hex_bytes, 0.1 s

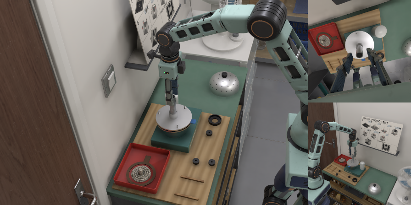R -21 1093 1147, -1 100 0, 32 0 95, 50. Base. Camera 2188, -6 70 71, 100 8 0

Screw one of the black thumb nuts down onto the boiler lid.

7B080F7B7800800800A26800800800
